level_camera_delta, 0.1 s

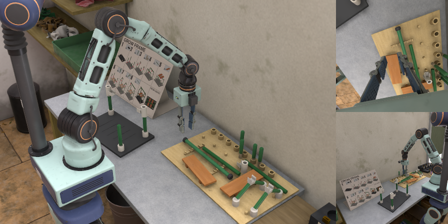R 64 996 1381, -1 100 0, 85 1 53, 34. Base. Camera 2012, -1 56 83, 100 1 0

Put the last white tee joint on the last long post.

R549513478500502499500 B500500500
